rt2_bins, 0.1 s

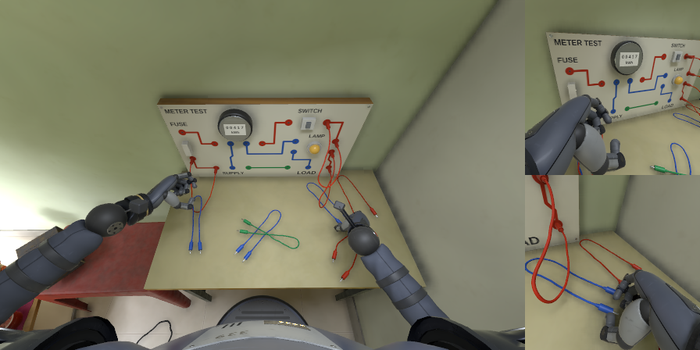R 435 -296 20, 31 22 -93, 57 -82 0, 13, tips 17 27 107, 17 67 107, 6 44 74, -10 40 66, -22 39 60. L 450 203 192, 19 -67 -72, -97 0 -25, 16, tips 17 -25 106, 17 -69 108, 6 -43 74, -10 -40 66, -22 -39 60. Base. Head 0 52. Camera 126 0 695, 62 0 -78, 0 -100 0

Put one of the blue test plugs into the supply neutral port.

0 128 128 123 128 128 128 232 128 128 128 128 127 128 128 128 128 128 128 128 128 128 128 128 128 128 128 128 128 212 128 128 128 128 128 128 128 128 128 128 128 128 128 128 128 128 128 128 128 128
